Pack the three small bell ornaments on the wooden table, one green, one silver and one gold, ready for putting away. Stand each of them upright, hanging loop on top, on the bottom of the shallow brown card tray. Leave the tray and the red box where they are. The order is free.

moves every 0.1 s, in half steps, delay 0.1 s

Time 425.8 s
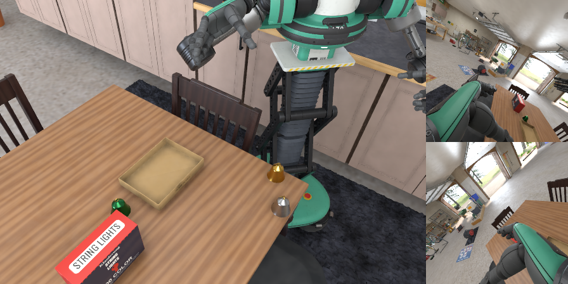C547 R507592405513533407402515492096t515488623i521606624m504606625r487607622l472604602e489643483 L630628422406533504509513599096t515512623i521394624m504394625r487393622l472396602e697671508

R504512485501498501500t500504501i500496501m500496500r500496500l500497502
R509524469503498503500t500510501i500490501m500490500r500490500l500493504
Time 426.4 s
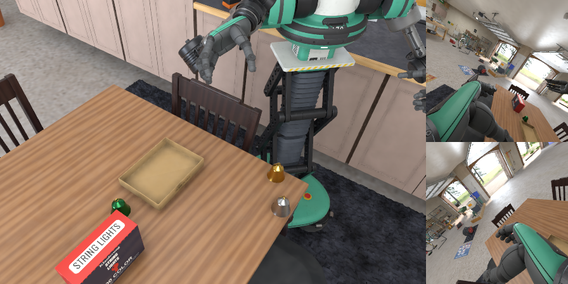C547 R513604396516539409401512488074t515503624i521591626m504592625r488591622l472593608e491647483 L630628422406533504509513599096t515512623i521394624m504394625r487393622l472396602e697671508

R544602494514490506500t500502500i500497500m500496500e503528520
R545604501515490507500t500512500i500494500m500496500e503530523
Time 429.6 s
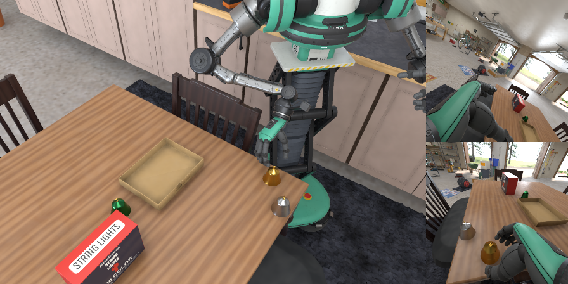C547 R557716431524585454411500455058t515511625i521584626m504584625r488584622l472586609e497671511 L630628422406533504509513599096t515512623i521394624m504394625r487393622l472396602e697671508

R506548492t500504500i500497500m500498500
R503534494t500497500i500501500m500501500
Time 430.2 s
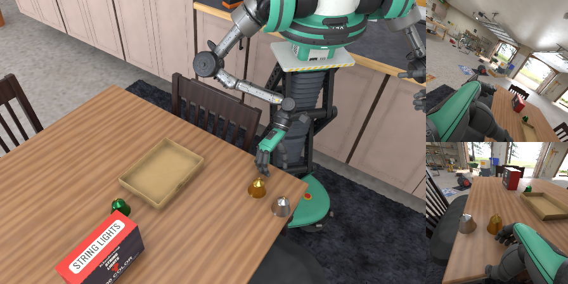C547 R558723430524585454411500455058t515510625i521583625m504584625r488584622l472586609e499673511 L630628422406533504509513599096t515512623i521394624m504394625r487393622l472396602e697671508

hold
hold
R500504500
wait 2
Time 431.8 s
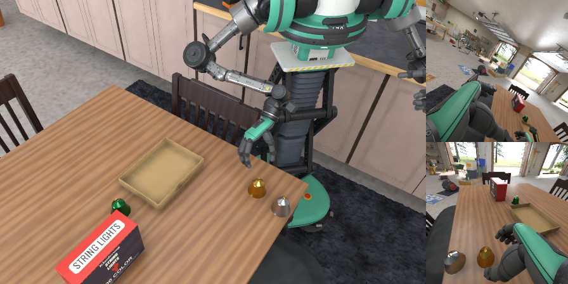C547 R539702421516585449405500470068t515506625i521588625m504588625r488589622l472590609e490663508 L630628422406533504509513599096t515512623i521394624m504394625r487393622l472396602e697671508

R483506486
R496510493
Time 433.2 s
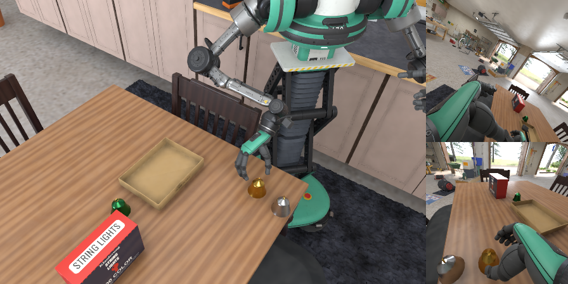C547 R539716415515585449404500472058t515510625i521583625m504583625r488584622l472586609e496669507 L630628422406533504509513599096t515512623i521394624m504394625r487393622l472396602e697671508

R503548486t500500499i500501500
R503536492t500498500m500501500
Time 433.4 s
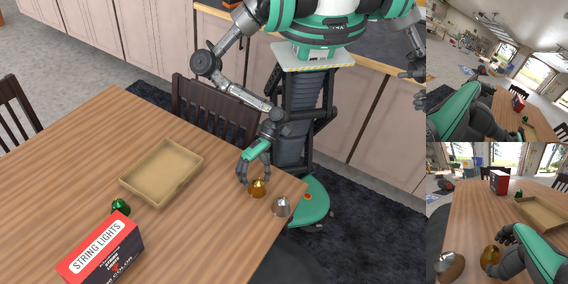C547 R539721414515585449404500472057t515511624i521582625m504583625r488584622l472586609e498671506 L630628422406533504509513599096t515512623i521394624m504394625r487393622l472396602e697671508

R501518496i500501500
hold
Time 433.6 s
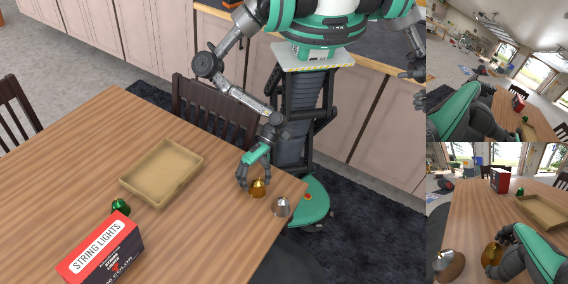C547 R539723413515585449404500472058t515510624i521583625m504583625r488584622l472586609e499672506 L630628422406533504509513599096t515512623i521394624m504394625r487393622l472396602e697671508

R500502500
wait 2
Rt500506500i500494500m500494500r500494500l500494500
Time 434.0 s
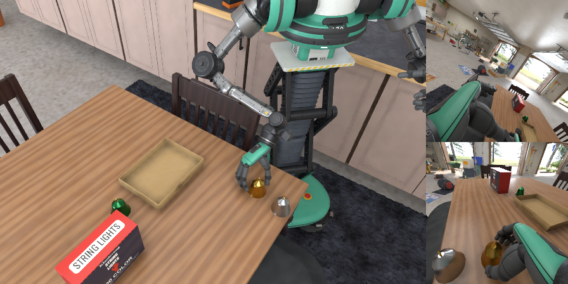C547 R539723413515585449404500472058t515510624i521583625m504583625r488584622l472586609e499672506 L630628422406533504509513599096t515512623i521394624m504394625r487393622l472396602e697671508

Rt500511500i500489500m500489500r500489500l500488500
Rt500512500i500488500m500488500r500488500l500489500
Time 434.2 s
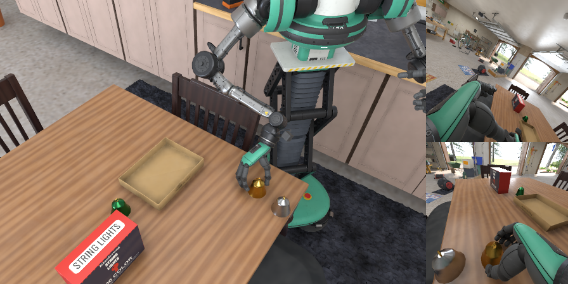C547 R539723413515585449404500472048t515515625i521578626m504578625r488578622l472579609e499672506 L630628422406533504509513599096t515512623i521394624m504394625r487393622l472396602e697671508

Rt500503500i500499500m500499500r500494500l500495500
Rt500506499i500499499m500500499r500498500l500498500
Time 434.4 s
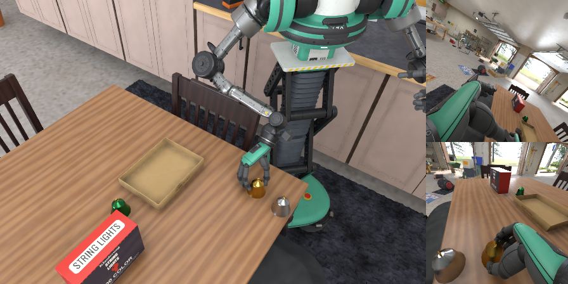C547 R539723413515585449404500472044t515517625i521575626m504576626r488572622l472574609e499672506 L630628422406533504509513599096t515512623i521394624m504394625r487393622l472396602e697671508

Rt501511498i500497499m500499499
Ri500495499
Rt500510498i500492499m500494499r500498500l500498500
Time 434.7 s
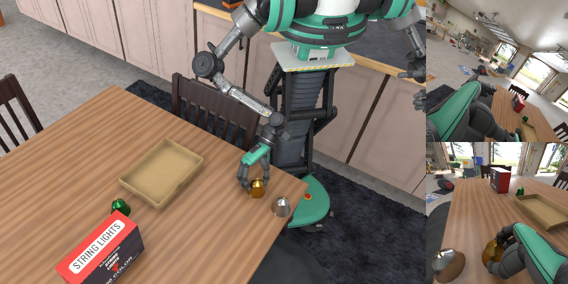C547 R539723413515585449404500472042t515519624i521576625m504576625r488572622l472574609e499672506 L630628422406533504509513599096t515512623i521394624m504394625r487393622l472396602e697671508

R500494500r500497500
R497480500
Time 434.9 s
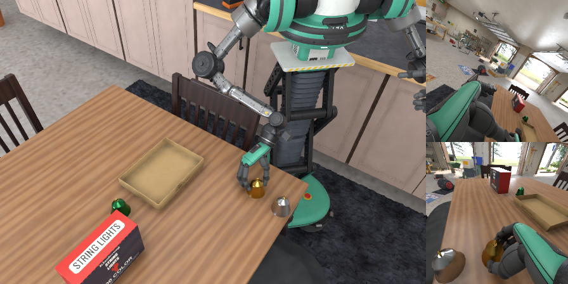C547 R539723413515585449404500472041t515519624i521575625m504576625r488571622l472573609e499672506 L630628422406533504509513599096t515512623i521394624m504394625r487393622l472396602e697671508

R491462503t501511498
R484448507
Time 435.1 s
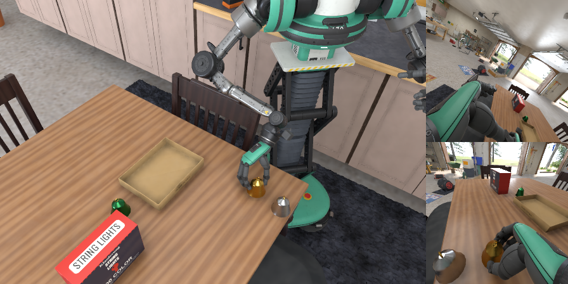C547 R539720413515585449404500472041t515519624i521574625m504575625r488569622l472572609e497671506 L630628422406533504509513599096t515512623i521394624m504394625r487393622l472396602e697671508

R473446510e463462502
R464456512e458454505
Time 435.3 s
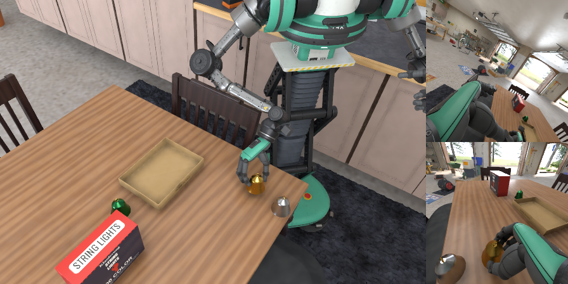C547 R537714414515585449404500472041t515519624i521574625m504575625r488569622l472572609e494667507 L630628422406533504509513599096t515512623i521394624m504394625r487393622l472396602e697671508

R469472511
hold
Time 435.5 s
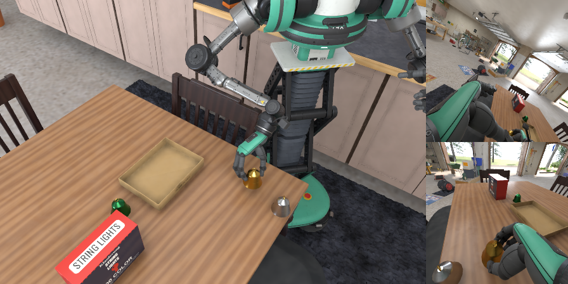C547 R533710416515585449404500472041t515519624i521574625m504575625r488569622l472572609e490663508 L630628422406533504509513599096t515512623i521394624m504394625r487393622l472396602e697671508

R496500501
hold
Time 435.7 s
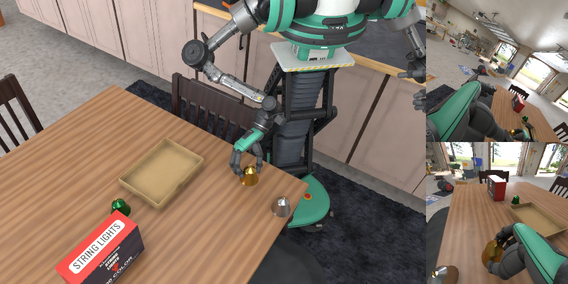C547 R532709416515585449404500472041t515519624i521574625m504575625r488569622l472572609e490663508 L630628422406533504509513599096t515512623i521394624m504394625r487393622l472396602e697671508

R500502500
R499502501
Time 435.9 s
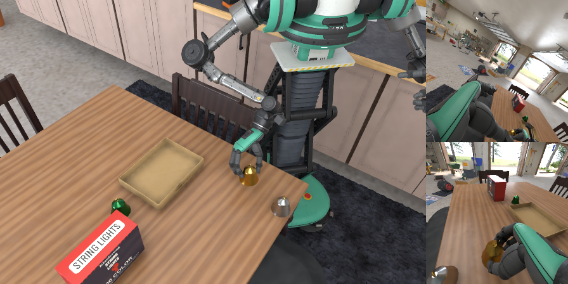C547 R532709416515585449404500472041t515519624i521574625m504575625r488569622l472572609e490663508 L630628422406533504509513599096t515512623i521394624m504394625r487393622l472396602e697671508

R483500508499502501500
R464500515500504500500
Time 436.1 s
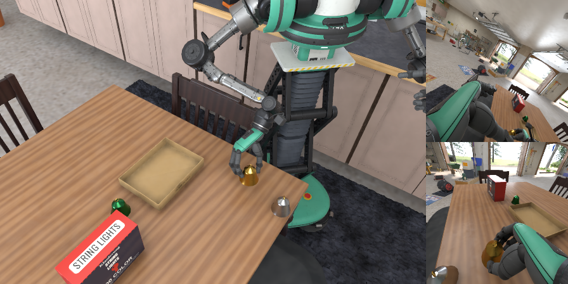C547 R532709416515585449404500472041t515519624i521574625m504575625r488569622l472572609e489662508 L630628422406533504509513599096t515512623i521394624m504394625r487393622l472396602e697671508

R442500523500510500500
R426498530500514500500
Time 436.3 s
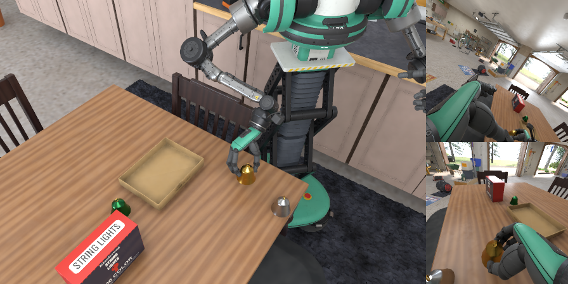C547 R528709418514585449404500474041t515519624i521574625m504575625r488569622l472572609e486658511 L630628422406533504509513599096t515512623i521394624m504394625r487393622l472396602e697671508

R410496537500518500500
R403494541500522500500e465434542
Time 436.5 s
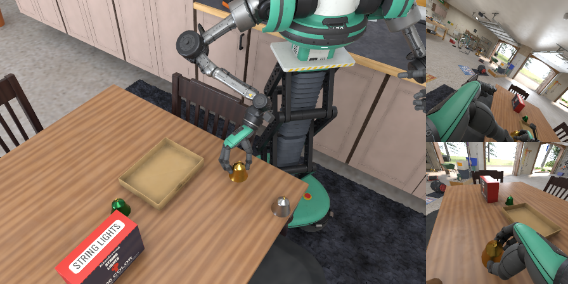C547 R520708421511584448402500479041t515519624i521574625m504575625r488569622l472572609e481650514 L630628422406533504509513599096t515512623i521394624m504394625r487393622l472396602e697671508

R398496544500526500500e478454558
R393502545501528501500e499494579
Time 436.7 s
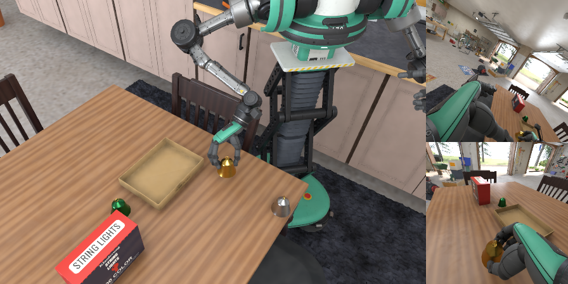C547 R510708425508584447401501486041t515519624i521574625m504575625r488569622l472572609e479645519 L630628422406533504509513599096t515512623i521394624m504394625r487393622l472396602e697671508

R392506544501528501500e521532596
R392514544500526503500e535548602
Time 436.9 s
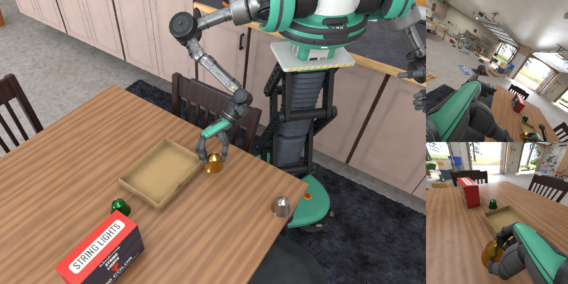C547 R499708430503585447400501495041t515519624i521574625m504575625r488569622l472572609e481648529 L630628422406533504509513599096t515512623i521394624m504394625r487393622l472396602e697671508

R399528542500522503500e543548587
R412540538499518501500e535532561
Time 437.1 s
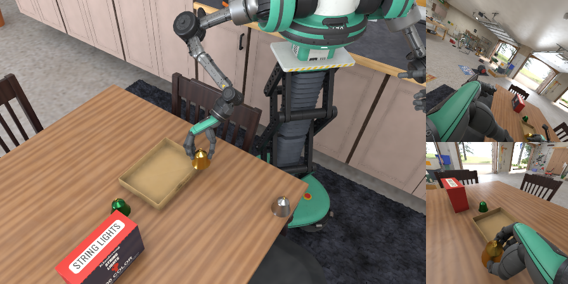C547 R488709434498585447400500504041t515519624i521574625m504575625r488569622l472572609e485652537 L630628422406533504509513599096t515512623i521394624m504394625r487393622l472396602e697671508

R436552529
R459556518
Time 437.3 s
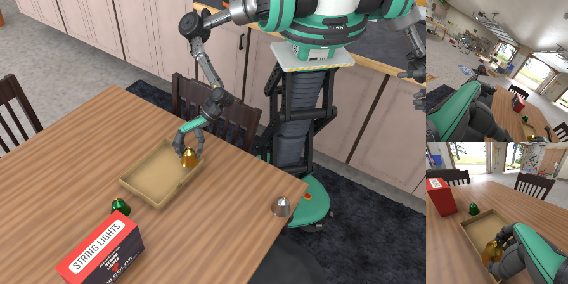C547 R479713438495584447400500509041t515519624i521574625m504575625r488569622l472572609e487655542 L630628422406533504509513599096t515512623i521394624m504394625r487393622l472396602e697671508

R480550508
R493536504
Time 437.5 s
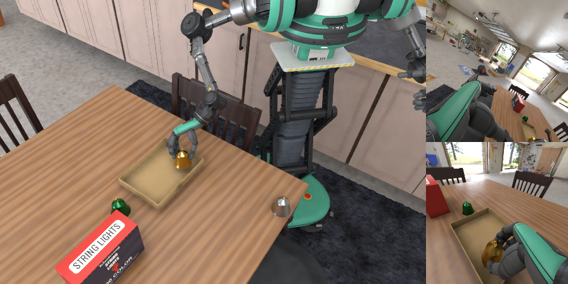C547 R476719439495584447400500510041t515519624i521574625m504575625r488569622l472572609e488656542 L630628422406533504509513599096t515512623i521394624m504394625r487393622l472396602e697671508

R500520500
hold
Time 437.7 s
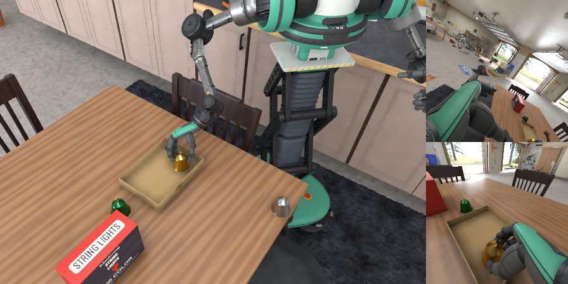C547 R475722439495584447401500510041t515519624i521574625m504575625r488569622l472572609e489657542 L630628422406533504509513599096t515512623i521394624m504394625r487393622l472396602e697671508

hold
hold
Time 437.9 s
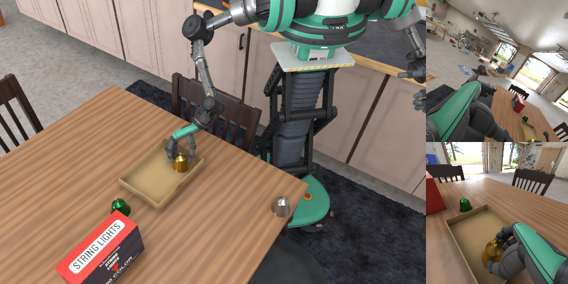C547 R475722439495584447401500510041t515519624i521574625m504575625r488569622l472572609e489657542 L630628422406533504509513599096t515512623i521394624m504394625r487393622l472396602e697671508

R500500500t500506500i500497500m500498500
R500496500t500499500i500499500m500499500e493490498
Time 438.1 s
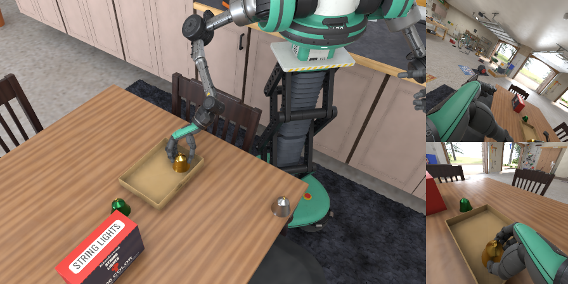C547 R475722439495584447401500510042t515519624i521575625m504575625r488569622l472572609e489657542 L630628422406533504509513599096t515512623i521394624m504394625r487393622l472396602e697671508

R500484500i500501500m500501500r500501500l500501500
R504470499t500499500i500502500m500502500r500502500l500502500
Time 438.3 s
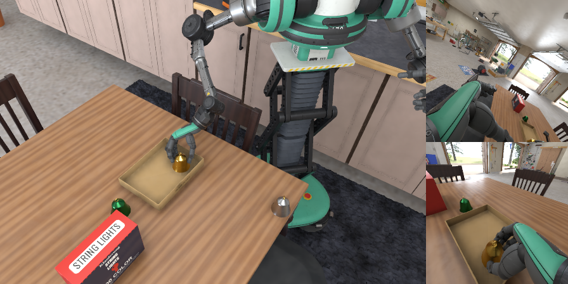C547 R475721439495584447400500510043t515517624i521575625m504576626r488569622l472572609e488656542 L630628422406533504509513599096t515512623i521394624m504394625r487393622l472396602e697671508

R511452494500498500500t500499500i500503500m500503500r500503500l500503500
R524436488500494500500t500497500i500503500m500503500r500504500l500504500e507504510
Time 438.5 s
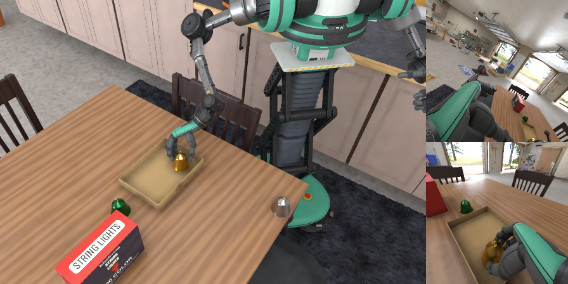C547 R476717439495584447400500510045t515517624i521576625m504577626r488570622l472573609e488655543 L630628422406533504509513599096t515512623i521394624m504394625r487393622l472396602e697671508

R544428477500486500500t500492500i500508500m500508500r500512500l500514500e504504504
R563432467500476500500t500489500i500510500m500510500r500513500l500516500
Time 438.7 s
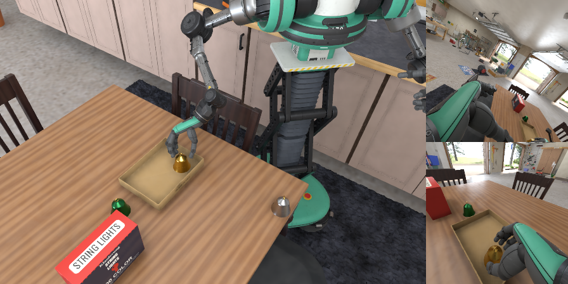C547 R479710438496584447400500507049t515515624i521578625m504579626r488573622l472576609e488656543 L630628422406533504509513599096t515512623i521394624m504394625r487393622l472396602e697671508

R576444457500468500500r500513500
R580460456500464500500e479482470
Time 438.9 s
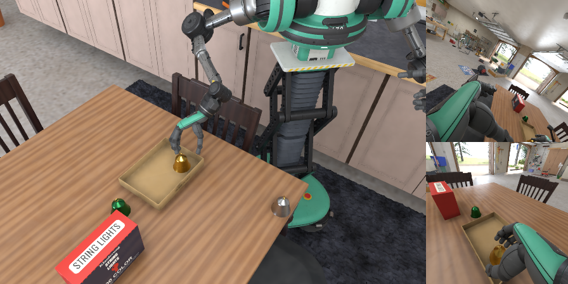C547 R486703434501584446400500498063t515508624i521586626m504586626r488583622l472589609e487655541 L630628422406533504509513599096t515512623i521394624m504394625r487393622l472396602e697671508

R580474456499462499500e478480466
R580482459499460499500
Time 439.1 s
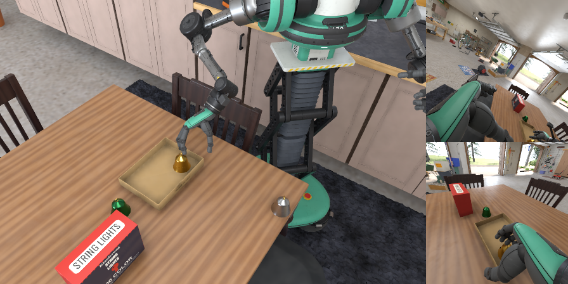C547 R494699430508584447401500485068t515505624i521588625m504588626r488588622l472591609e485653538 L630628422406533504509513599096t515512623i521394624m504394625r487393622l472396602e697671508

R577490459499460499500
R575492460500460500500
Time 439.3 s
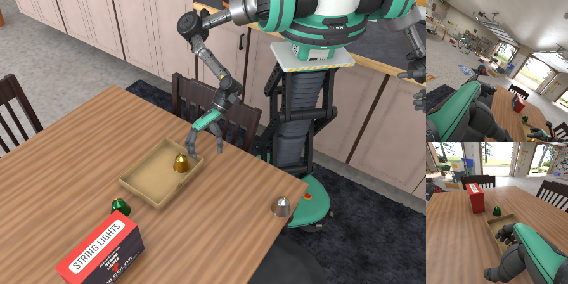C547 R502697425515584448404500472068t515505624i521588625m504588626r488588622l472591609e483652534 L630628422406533504509513599096t515512623i521394624m504394625r487393622l472396602e697671508

R573496460500462500500e481478452
R574498459499462499500e481472446
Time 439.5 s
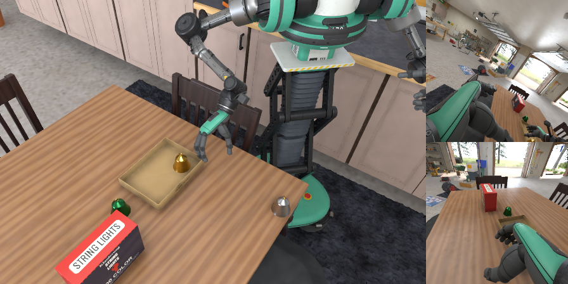C547 R510697422522584451409500459068t515505624i521588625m504588626r488588622l472591609e482650529 L630628422406533504509513599096t515512623i521394624m504394625r487393622l472396602e697671508

R576502457500462497500e482470439
R578506457500460497500e485468433
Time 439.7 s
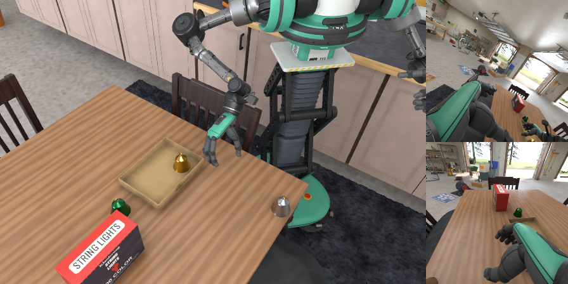C547 R518696417528584454415500448068t515505624i521588625m504588626r488588622l472591609e480647523 L630628422406533504509513599096t515512623i521394624m504394625r487393622l472396602e697671508

R583510453499460499500e491472425
R584512452499462499500e501490426
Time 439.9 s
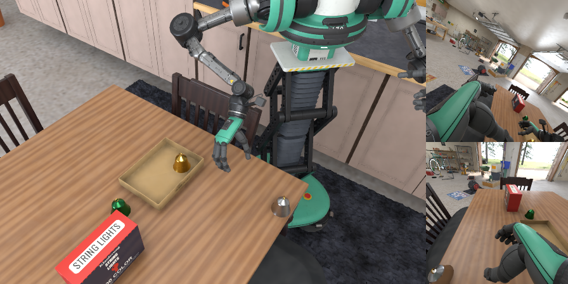C547 R526697413535584458423500436068t515505624i521588625m504588626r488588622l472591609e479644515 L630628422406533504509513599096t515512623i521394624m504394625r487393622l472396602e697671508

R583516453499466499500e518526441
R578524457500472500500e530554454
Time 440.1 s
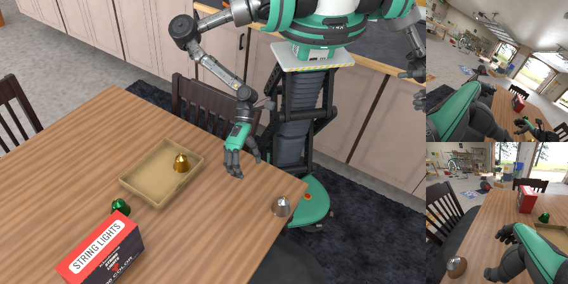C547 R535698409540584463432500427068t515505624i521588625m504588626r488588622l472591609e480646509 L630628422406533504509513599096t515512623i521394624m504394625r487393622l472396602e697671508

R566532464499478499500
R546534475499484499500
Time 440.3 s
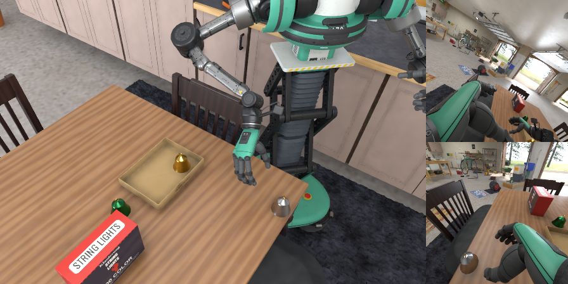C547 R543700405543584467439500421068t515505624i521588625m504588626r488588622l472591609e484653505 L630628422406533504509513599096t515512623i521394624m504394625r487393622l472396602e697671508

R526528486
R511516494
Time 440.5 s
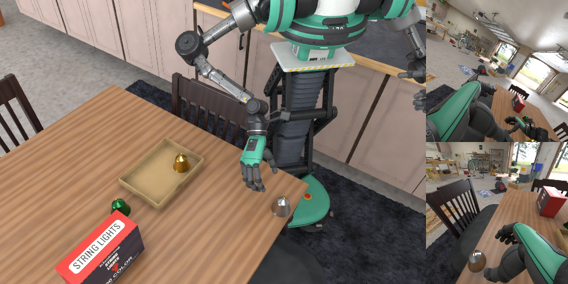C547 R547703402545584469443500418068t515505624i521588625m504588626r488588622l472591609e486656504 L630628422406533504509513599096t515512623i521394624m504394625r487393622l472396602e697671508

hold
R501504501500500500500
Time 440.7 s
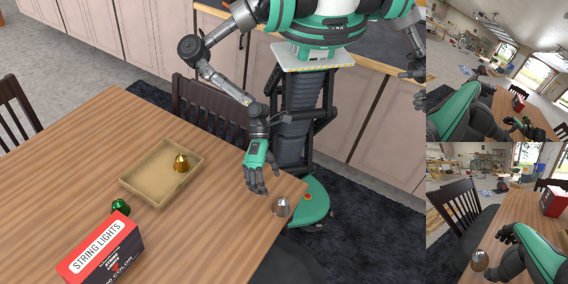C547 R547705402545584469443500418068t515505624i521588625m504588626r488588622l472591609e487657504 L630628422406533504509513599096t515512623i521394624m504394625r487393622l472396602e697671508

R500504500
hold
hold
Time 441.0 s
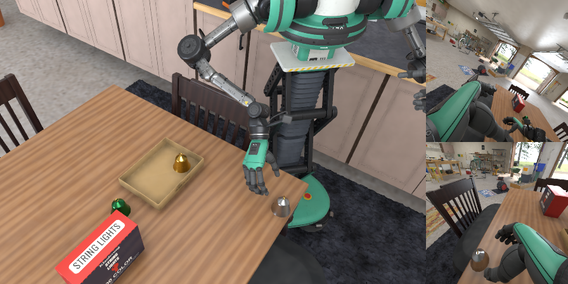C547 R547705402545584469443500418068t515505624i521588625m504588626r488588622l472591609e487657504 L630628422406533504509513599096t515512623i521394624m504394625r487393622l472396602e697671508

hold
R509516494t500505500i500496500m500495500r500496500l501495501
R519532488t500506500i499498500m500499499
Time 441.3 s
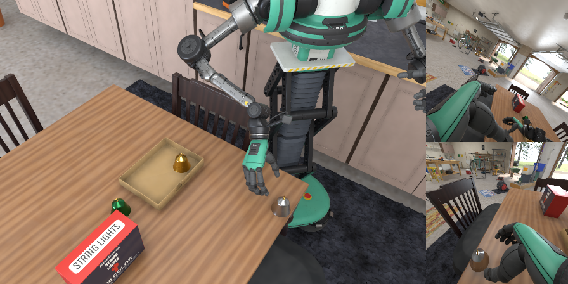C547 R547705402545584469443500418068t515505624i521588625m504588626r488588622l472591609e487658504 L630628422406533504509513599096t515512623i521394624m504394625r487393622l472396602e697671508

R526552481t500502500m500498500r500499500l500497500
R531560478t500502500i500499500m500499500r500499500l500499500
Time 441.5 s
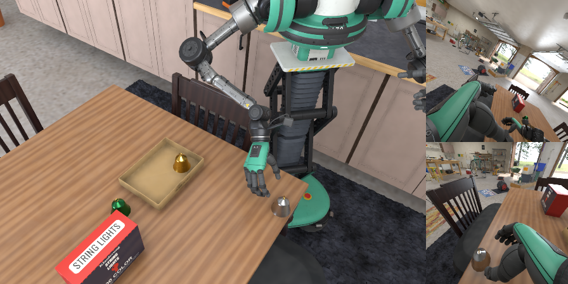C547 R550709400545584469443500418061t515509624i521585625m504586625r488585622l473586610e491662503 L630628422406533504509513599096t515512623i521394624m504394625r487393622l472396602e697671508

R531562478t500506500i500496500m500497500r500499500
R530554479t500501500i500499500m500499500
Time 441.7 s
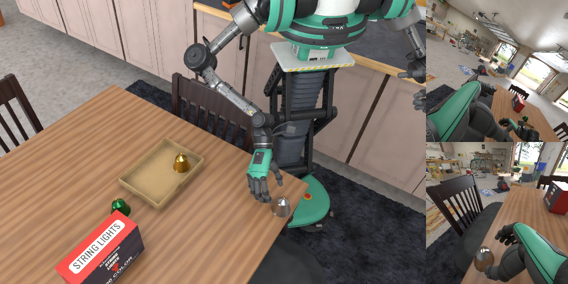C547 R553715398545584469443500418060t515510624i521585625m504585625r488585622l473586609e496667502 L630628422406533504509513599096t515512623i521394624m504394625r487393622l472396602e697671508

R521542485t500505500i500497500m500498500
R516530490t500498500i500501500m500499500
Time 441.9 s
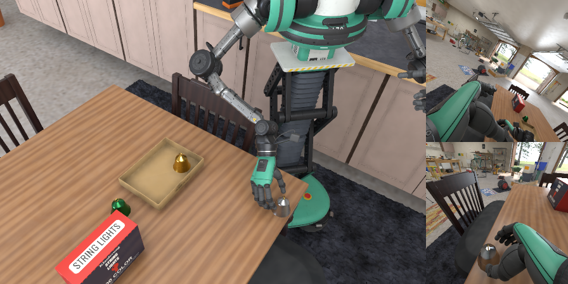C547 R556720396545584469443500418056t515512624i521583625m504584625r488584622l473586609e499671501 L630628422406533504509513599096t515512623i521394624m504394625r487393622l472396602e697671508

R507516496
Ri500501500
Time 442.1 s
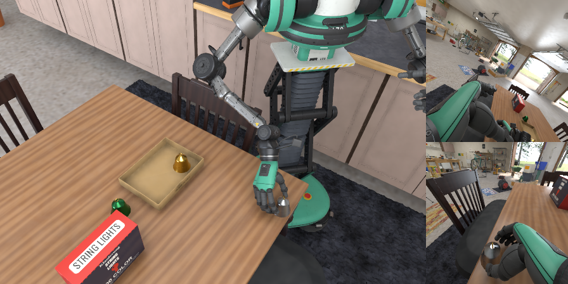C547 R557722395545584469443500418055t515513624i521583625m504583625r488584622l473586609e501672500 L630628422406533504509513599096t515512623i521394624m504394625r487393622l472396602e697671508

R500504500
Rt500499500
